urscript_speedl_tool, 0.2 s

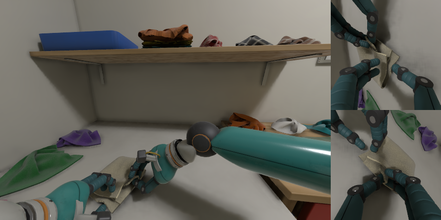R -85 284 251, -71 68 20, -22 -48 85, 0, tips 0 -9 146, 12 6 148, -12 5 147. L -149 283 190, 9 71 70, -10 70 -70, 24, tips 0 21 146, 12 -20 147, -12 -20 147. Base. Head 3 17. Camera 1084, 0 30 96, 100 0 0

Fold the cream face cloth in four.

speedl(in_tool([0.000, 0.000, 0.000, 0.00, 0.00, 0.00]), a=5) # right
rq_move(255) # right
set_thumb([0.000, 0.000, 0.000]) # right
set_index([0.000, 0.000, 0.000]) # right
set_middle([0.000, 0.000, 0.000]) # right
speedl(in_tool([0.019, -0.012, -0.002, 0.04, -0.03, -0.03]), a=5) # left
rq_move(206) # left
set_thumb([0.000, 0.000, 0.000]) # left
set_index([0.000, 0.000, 0.000]) # left
set_middle([0.000, 0.000, 0.000]) # left
set_base([0.000, 0.000, 0.00])
set_head([0.00, 0.00])
